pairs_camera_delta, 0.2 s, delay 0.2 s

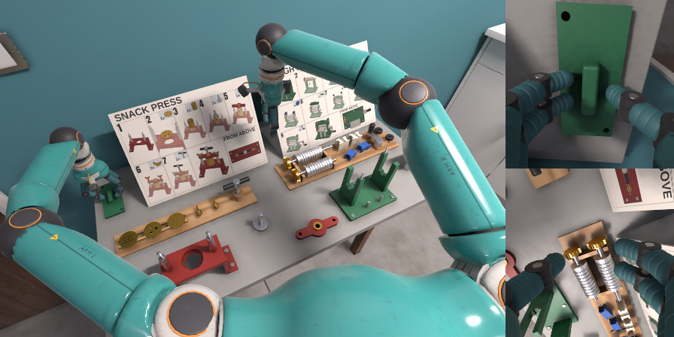R 52 -123 773, 4 65 76, -10 -75 65, 43, tips 0 -31 146, 12 29 147, -12 29 147. L -459 80 878, 5 64 76, -90 36 -25, 28, tips 0 23 146, 12 -22 147, -12 -22 147. Base. Camera 726, -5 -65 -75

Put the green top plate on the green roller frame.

R: position x=+0 y=+0 z=+0 grip=+1 thumb thumb_x=+0 thumb_y=-1 thumb_z=+0 index index_x=+0 index_y=+0 index_z=+0 middle middle_x=+0 middle_y=+0 middle_z=+0 | L: position x=+0 y=+3 z=+4 rotation rx=+0.1 ry=+0.0 rz=+0.0 grip=-5 thumb thumb_x=+0 thumb_y=-4 thumb_z=+0 index index_x=+0 index_y=+5 index_z=+0 middle middle_x=+0 middle_y=+5 middle_z=+0 | base forward=+0 left=+0 turn_left=+0.0
